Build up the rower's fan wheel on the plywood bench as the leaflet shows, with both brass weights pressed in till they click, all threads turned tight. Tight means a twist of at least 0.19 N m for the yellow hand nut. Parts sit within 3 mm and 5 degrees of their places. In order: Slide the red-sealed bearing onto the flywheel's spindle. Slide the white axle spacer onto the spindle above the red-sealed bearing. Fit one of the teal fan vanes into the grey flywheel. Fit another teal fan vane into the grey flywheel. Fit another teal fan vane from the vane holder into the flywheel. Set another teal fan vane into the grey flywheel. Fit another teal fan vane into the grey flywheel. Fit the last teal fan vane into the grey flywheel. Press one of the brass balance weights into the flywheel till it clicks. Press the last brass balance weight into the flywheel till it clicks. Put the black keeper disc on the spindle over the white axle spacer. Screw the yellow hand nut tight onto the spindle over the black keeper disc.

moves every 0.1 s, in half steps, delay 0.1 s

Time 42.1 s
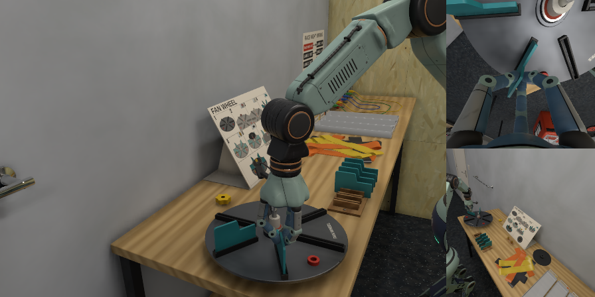C520 R524610407498600500600502493000t500489646i506504645m496504645e595503438

hold
Rt500513493i485491490m515490489
R500498500t500499500i499500500m501500500
Rt500498500i502501500m498501500
R500496500t500496500i503502500m497502500
R500486500t500494500i505503500m492504500
R500476500t500494499i506503500m492503500
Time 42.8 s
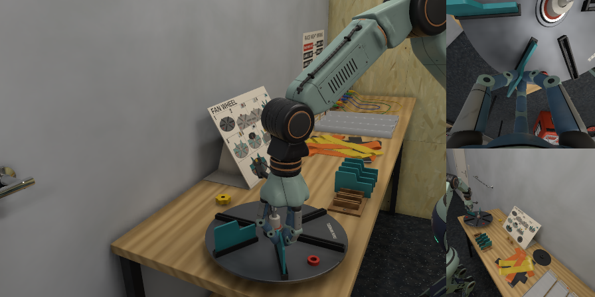C520 R524610407498600501600502493006t500486647i509505645m494506646e595503438

R500466500t500497500i505503501m492503500
R502458502i504502501
R508462511500506498500
R517468523500516498500i502501501m498500501
R534476544500532498500
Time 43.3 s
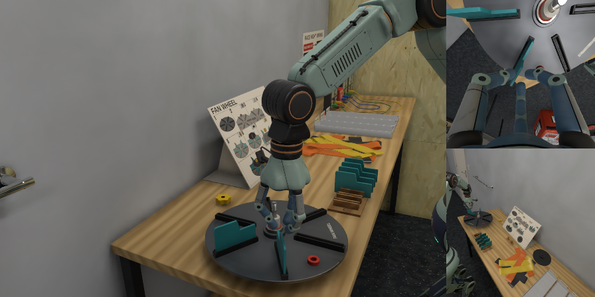C520 R525601408498600500600502491020t500481647i515509646m485509646e598499439

R549480565500546500500
R560486583500556500500
R568492592500562498500
R572496597500566498500
R574500599500568498500
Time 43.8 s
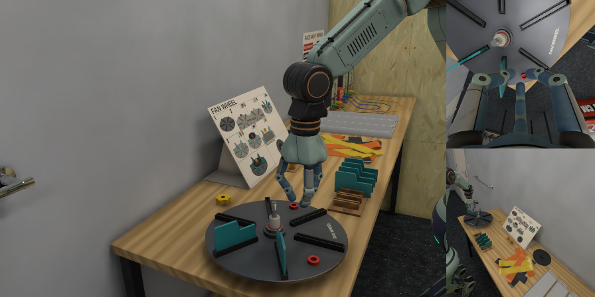C520 R539596427498600501586502449021t500481647i516509647m484509647e611488450

R574504599500568498500
R574506597502566498500
R572510597502568498500
R572512597500568498500
R572514599500568498500
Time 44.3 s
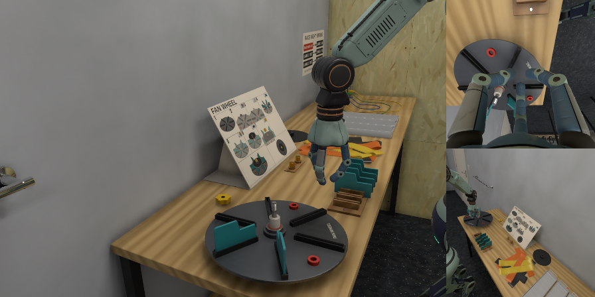C520 R559597453499600501539501408021t500481647i516509647m484509647e628479459

R574516599502566498500
R572518597502566498500
R569518596502566498500
R566520588502560500500
R555520576502552500500
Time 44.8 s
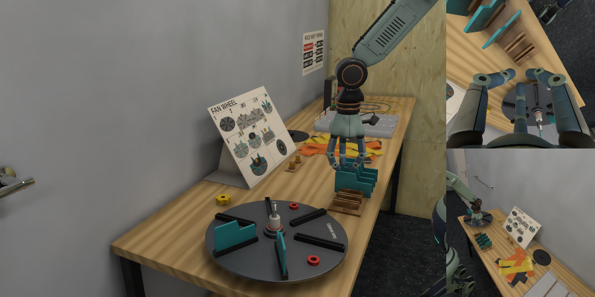C520 R580601479500600500476500403021t500481647i516509647m484509647e639476463

R538520553502536498500
R523522534502522498500
R510522516502510500500
R503520505
R500514502
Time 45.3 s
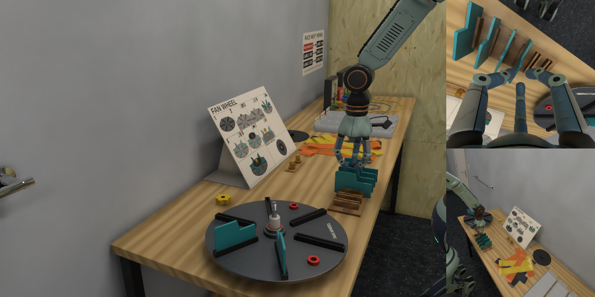C520 R589607492500600500448500415021t500481647i516509647m484509647e639477466

hold
hold
hold
hold
R498510500
R498520500500502500500t500501500i499499500m502499500
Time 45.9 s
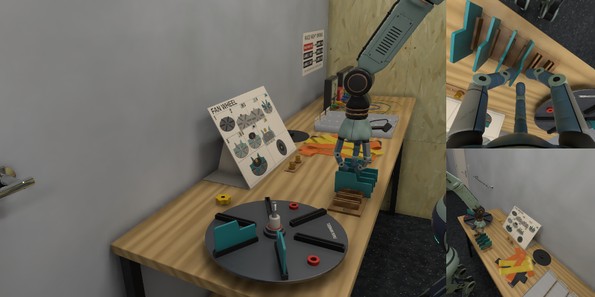C520 R590609492500600500448500415021t500481647i516509647m484509647e637477467

R498528500t500504498i495497497m506497497
R500530500t500505500i496497500m505497500
R500526500i496498500m504498500
R500518500t500503501i498499501m502499501
Rt500504500i496498500m504498500
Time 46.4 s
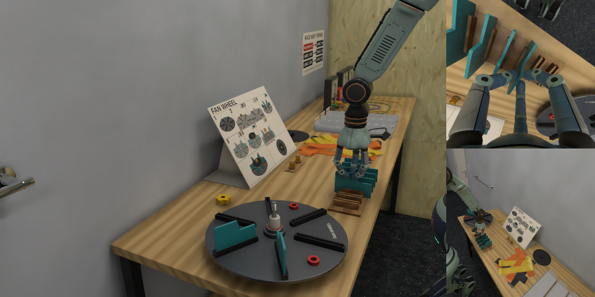C520 R589616492500600500447500415012t500486646i512507646m488507646e631479470

R500502500t500505500i496498500m504497500
Rt500499500i496497500m504497500
Rt500499500i501500500m505496500
R500500500t500502499i499499499m504497499
R500494500t500513494i488492492m513492491
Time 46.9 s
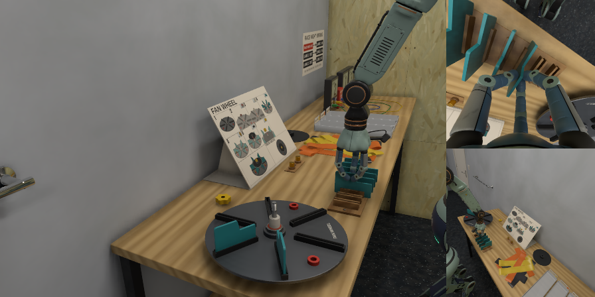C520 R589617492500600500447500415007t500486647i509505647m492505648e630480470

R500486500t500522488i477486483m523486481
R500480500t500527483i471483475m529482473
R502476500i473484477m527483475
R500472500
R498470498t500524484
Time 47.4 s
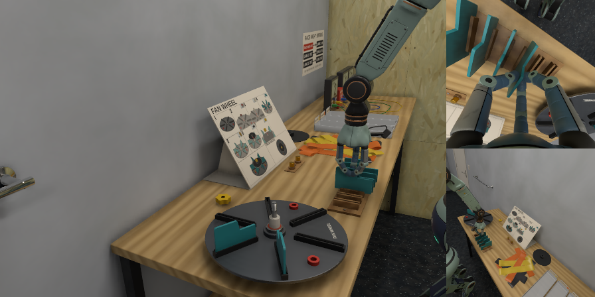C520 R589613492500600500447500415000t500490646i506504645m495505646e634478468

R489472494i473483477
R475476489
R453480479498500498500
R430482468
R412484459498500498500
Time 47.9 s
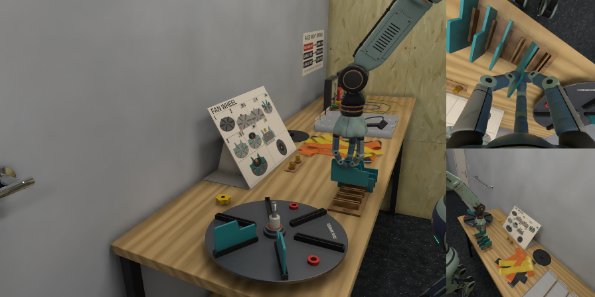C520 R584605490501600500447500415000t500490646i506505645m495505646e636477466

R400486454498500498500
R398488454498500498500
R396490452498500498500
R398492452498500498500
R398494452496500499500m526482476
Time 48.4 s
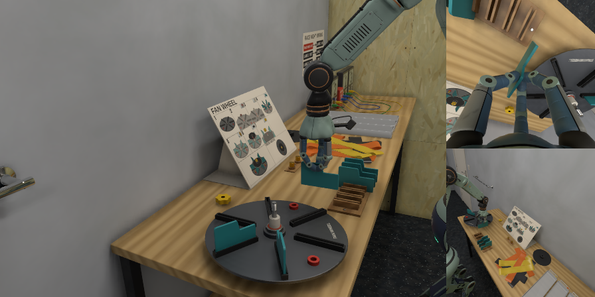C520 R557602478503600499447501415000t500490646i506505645m495505646e621483466

R398496454
R396496454498500498500
R398498454
R398500454498500500500
R398500454498502500500
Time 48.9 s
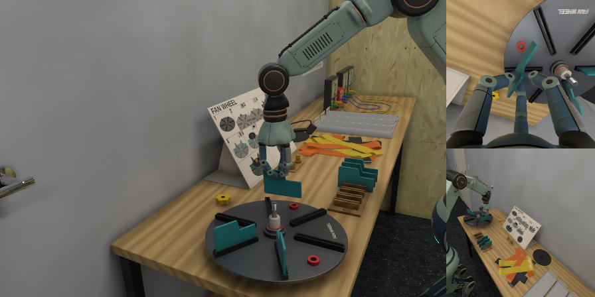C520 R528601465506600497447501415000t500490646i506505645m495505646e601495463

R398502454498500498500
R407502458498500498500
R421504465
R444506475
R466506485498500502500
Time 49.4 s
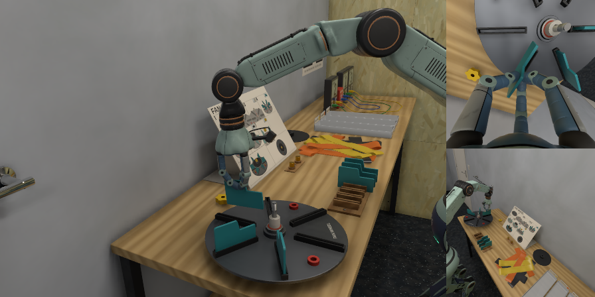C520 R501601453508600496447501415000t500490646i506505645m495505646e580519457

R486504493
R496506499
hold
R500502500
hold
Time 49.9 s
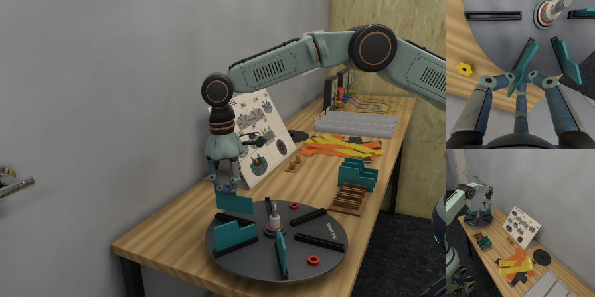C520 R498603452507600495447500415000t500490646i506505645m495505646e579521457

hold
Rt500525484m525482477
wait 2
R500512500500498498500
R500522498501498496500
R498522498
R498516498
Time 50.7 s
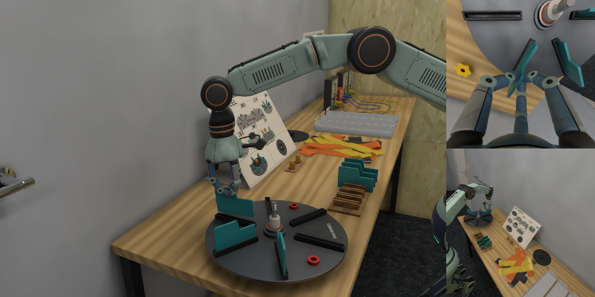C520 R498605451509600496448501415000t500490646i506505645m495505646e578523457

R496510503
R495506503
hold
R498502500502500502500
R500502500504500507500
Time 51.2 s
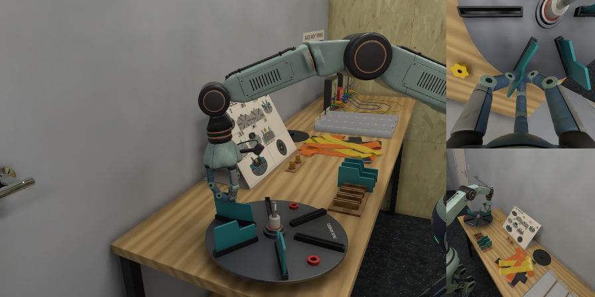C520 R497608452509599496448501415000t500490646i506505645m495505646e577525457

R504504499504500509500
R507506496506500509500
R507508494506500507500m527483475
R505508497503500505500
R504508499
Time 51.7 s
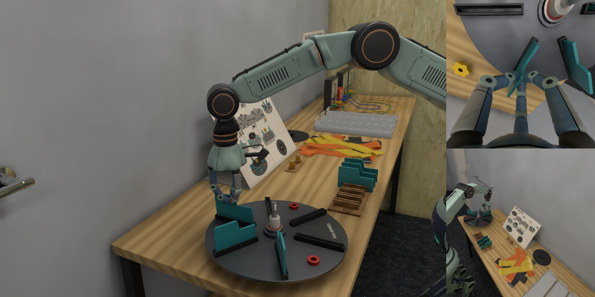C520 R498609451502600500448501415000t500490646i505505645m495505646e580520456

hold
hold
hold
Rt500513493i485491490m515490489
R500498500t500501500i499500500m501500500
R500496500t500498500i502501500m498501500
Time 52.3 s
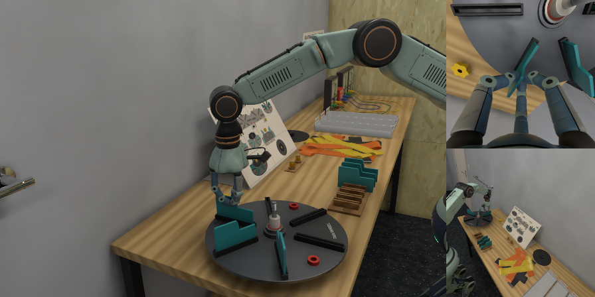C520 R499610451501600501448501415000t500490646i506505645m495505646e580519455

R500494500t500496500i503502500m497502500
R500486500t500493499i506503500m492503499
R500476500t500493500i507502501m492503500
R500466500t500497500i506502501
R502460502i504501501m496501501
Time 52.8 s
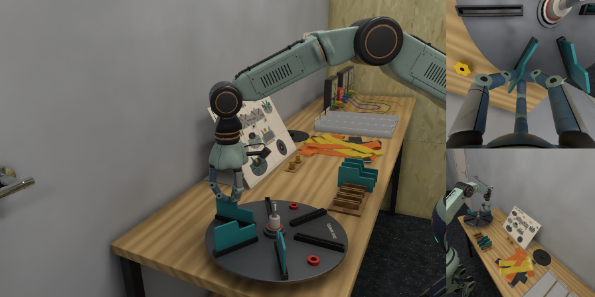C520 R499607451501600501448501415015t500482646i511508646m489508646e581517455

R513462505i503501500
R527468513m498500500
R549476527
R572482540
R592486550
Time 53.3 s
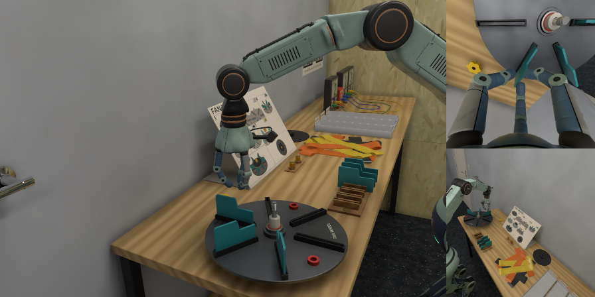C520 R505598454501600501448501415021t500482647i516509646m484509647e588508457

R604490556
R606496557
R606500557
R608504559
R608506557
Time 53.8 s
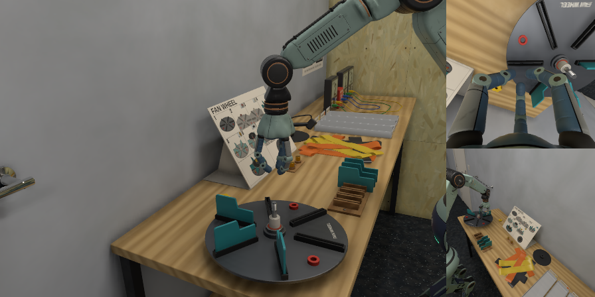C520 R533596469500600500448500415021t500482647i516509646m484509647e608490464

R608508557
R608512559
R606514559500498500500
R604514558
R606516559
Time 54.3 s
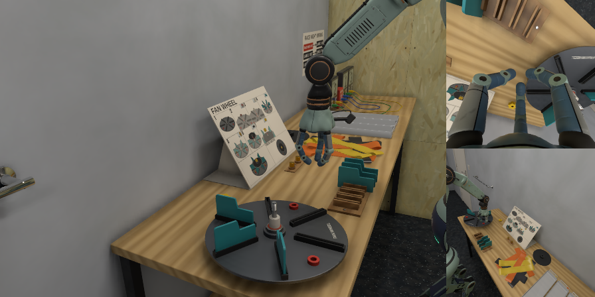C520 R562599484500600500448500415021t500482647i516509646m484509647e628480467

R606518557
R595520552
R581522544
R556522533
R533522522
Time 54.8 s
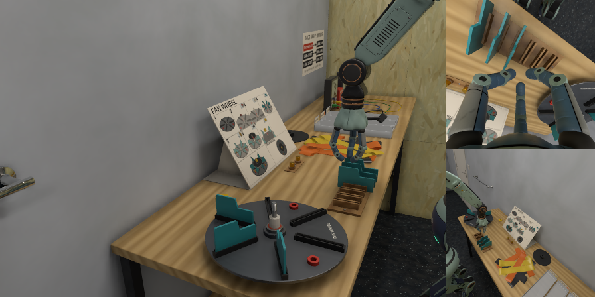C520 R590604498499600499448499414021t500482647i516509646m484509647e640476466

R514520509
R504518501
R500512500
hold
R498502500
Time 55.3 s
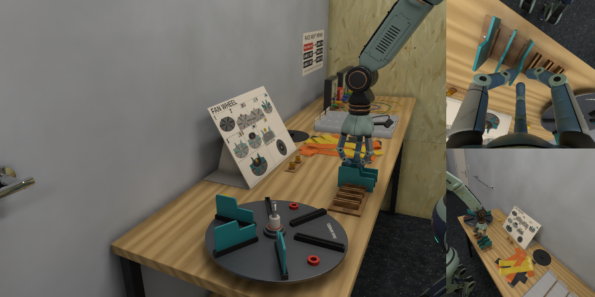C520 R594609501500600500448500414021t500482647i516509646m484509647e638477468

hold
hold
hold
R500510500500502500500
R500520500m501500500
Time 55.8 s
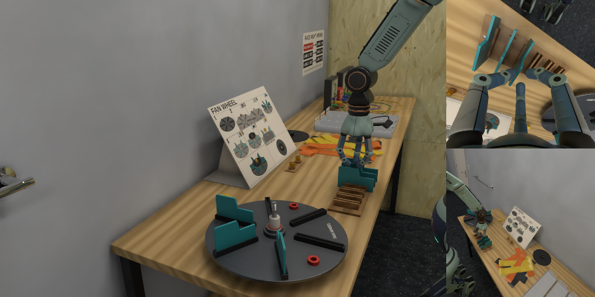C520 R594609501500600500448500414021t500482647i516509646m484509647e637477468

R500526502500502500500t500504499i496497498m505497498
R500528502t500505500i496498500m504498500
R500526500m504498500
R500518500t500504501i498499501m502499501
R500510500t500504500i497498500m503498500
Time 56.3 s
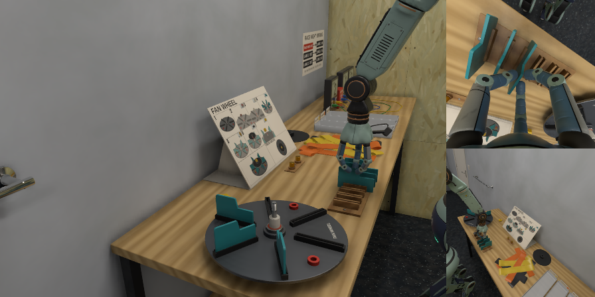C520 R594616501500600500447500415013t500486646i513507646m488507646e631480473

Rt500505500i496498500m504497500
Rt500500499i496498500m504497500
Ri501500500m505497500
R500500500m505496499
R500494500t500501500m506496499
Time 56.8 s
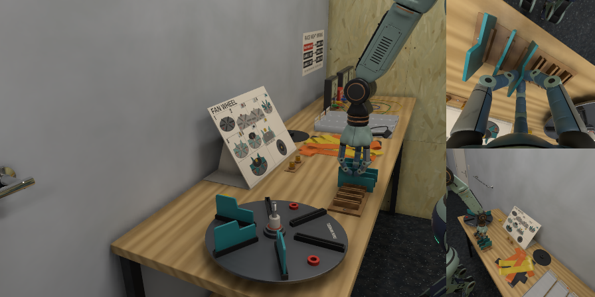C520 R594617501500600500447500415008t500487647i510506647m491506647e631480473

R500486500t500510496i488493494m511492493
R500480500t500519490i476486485m522487483
R502474500t500526484i470483476m528482473
R500470500t500524484m527483474
R498470498500502500500t500525484i473484477
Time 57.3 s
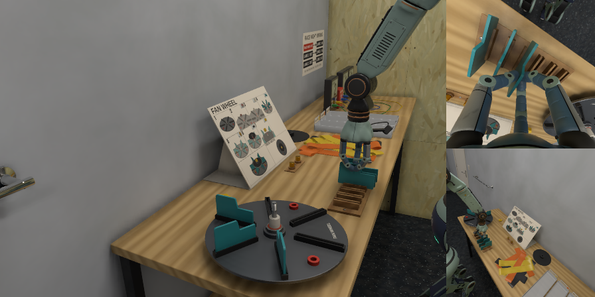C520 R594613501500600500447500415000t500489646i506504645m496504646e635478470

R494474491500510500500m527483475
R490478480500522498500t500524485
R480480461500542498500
R470482445498560500500
R463484432496576501500i474484478
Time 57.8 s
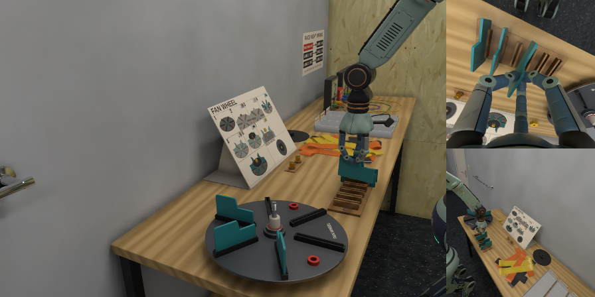C520 R591605495501600500428501430000t500489646i506504644m496504646e640476465

R459486423496586499500
R456488419496590499500
R456490419494592501500
R456492419494592501500
R456494419494592501500
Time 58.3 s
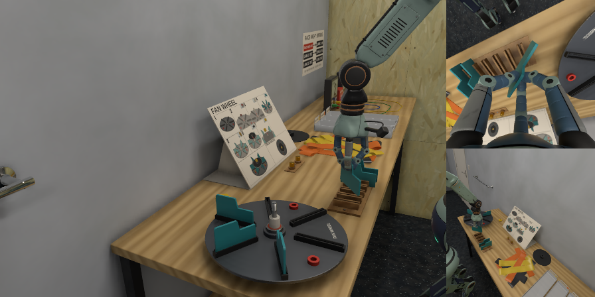C520 R580602476501600498400501497000t500489646i506504644m496504646e639476463

R456496417495592503500
R456496419495592503500
R456496417495592503500
R454498418496592503500
R454500418496592503500
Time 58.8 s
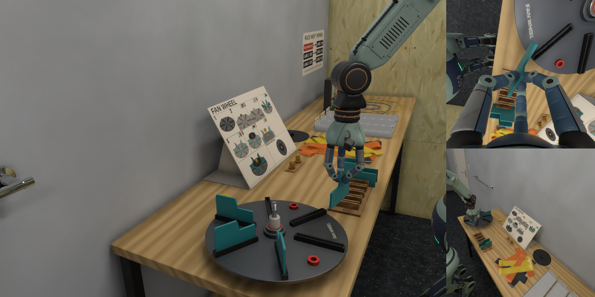C520 R568600454497600497433500575000t500489646i506504644m496504646e634478460

R456502417497592505500
R456502417497592505500
R458502419497590505500
R462504426498582502500
R466504438498570502500
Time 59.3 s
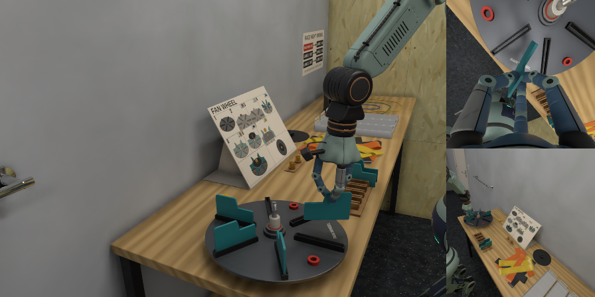C520 R556601432493600502514499599000t500489646i506504644m496504646e623481453

R476504456498550502500
R486506474498532502500
R494508489
R497506496
hold
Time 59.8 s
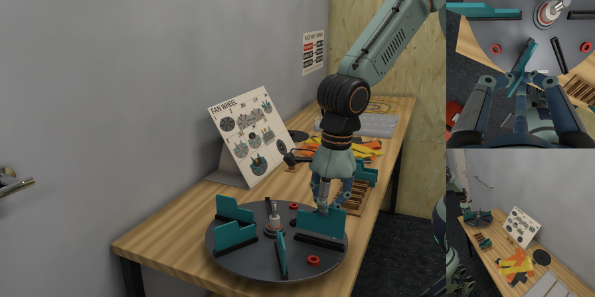C520 R550602421493600505553500585000t500489646i506504644m496504646e616485447

hold
R500502500
R500502500500502500500
hold
hold
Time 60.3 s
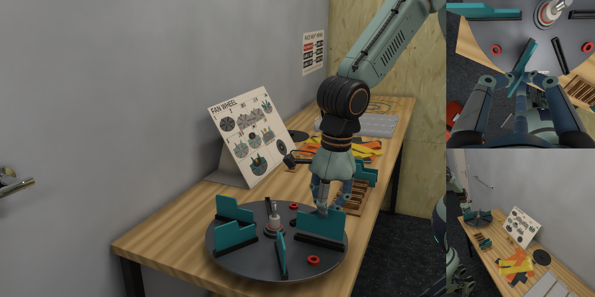C520 R550603421493600505553500585000t500489646i506504644m496504646e616485447

R503504504499502504500
R505508505499504506500
R505512503
R500514500500502502500
R498514500
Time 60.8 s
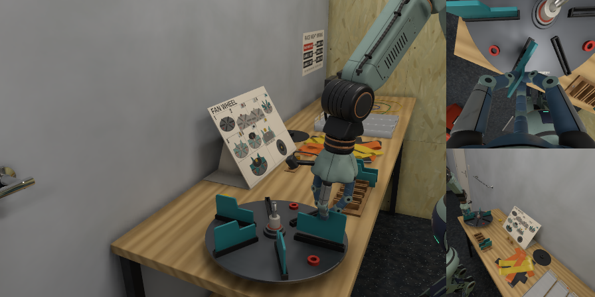C520 R551605422490599505555502584000t500489646i506504644m496504646e616485447

R502512500
R504510499
R505506497
R505504497
R502502498500500498500
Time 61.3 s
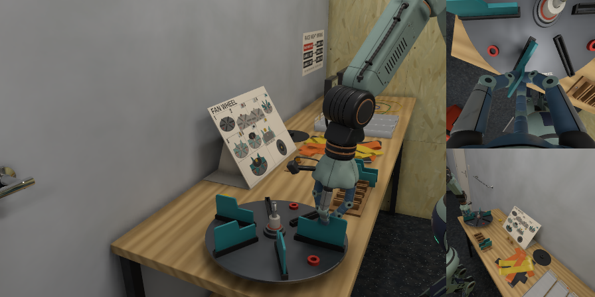C520 R551608421490599505555502583000t500489646i506504644m496504646e615486447

R498502500497500495500
R495504503494500491500
R493506506494500491500
R493508506494500493500
R495508503
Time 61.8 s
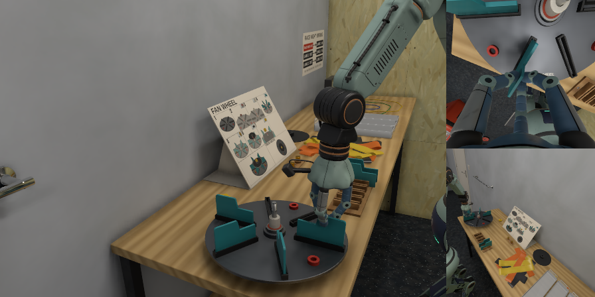C520 R550609422496600501555502583000t500489646i506504644m496504646e613487447

R496508501
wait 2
Rt500519489i479488484m521486482
R500500500t500507497i492495496m508495495
R500498500t500499500i501500500m499500500
R500496502t500497500i503501500m498501500
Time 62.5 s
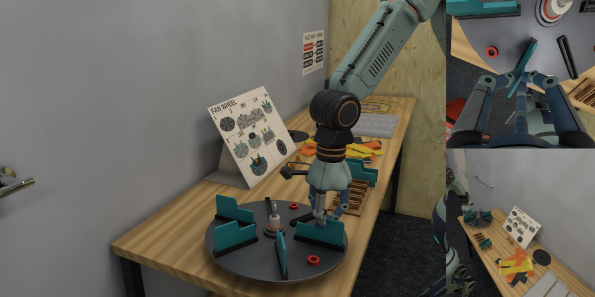C520 R550610422497600500555502583002t500488646i506504645m495505646e611488447

R500488500t500495499i504502499m496502499
R500476500t500494500i506503501m492504500
R500464500t500494500i506503501m491504500
R500460502500498498500t500498501i505503502
R506462509500490498500i504502501
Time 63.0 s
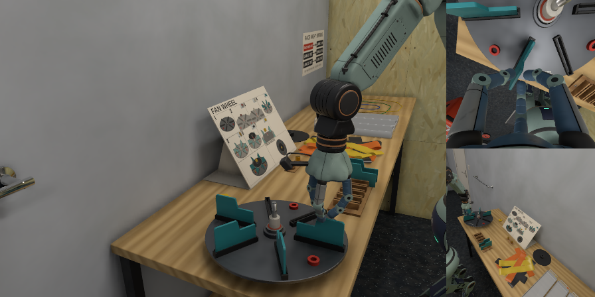C520 R550604422497600500555502583018t500481647i513508646m487509646e614486448

R513468522500478500500t500501500
R523474542502458500500
R533480560502438500500
R540486575502422500500
R546490584502412498500
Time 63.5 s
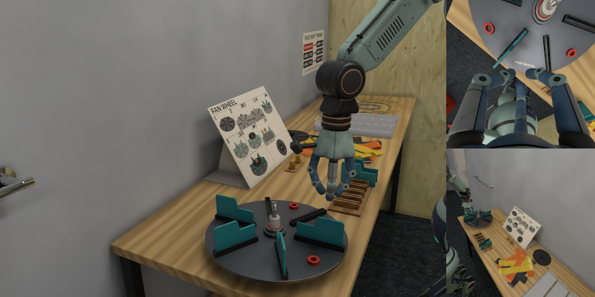C520 R556596433497600499519502598021t500481647i516509646m484510646e623481453

R547494588502408498500
R547498588502408500500
R547502588504408499500
R549504588504406499500
R549506588504406499500
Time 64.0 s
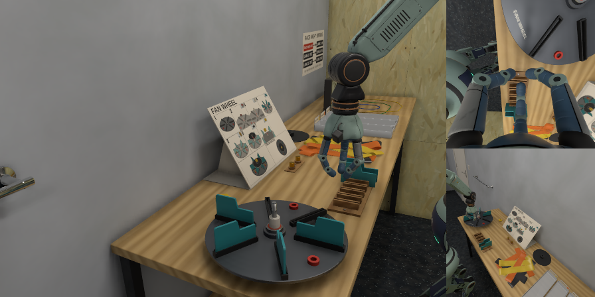C520 R569596457499600498437501578021t500481647i516509646m484510646e636477460

R547508588504408499500
R548512590504406499500
R548514590504406499500
R548514590506408499500
R550516590506406499500
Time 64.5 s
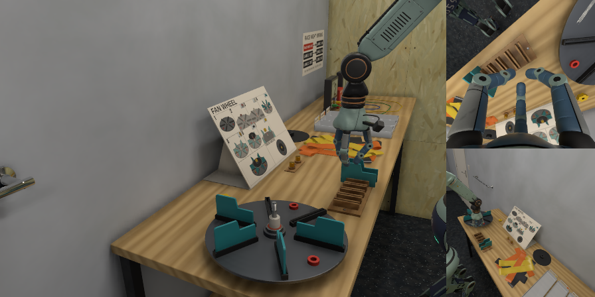C520 R585599483500600498400500492021t500481647i516509646m484510646e644475463

R548518590504406499500
R547520588504408499500
R544520581504416499500
R537520568504430499500
R527522550504450499500
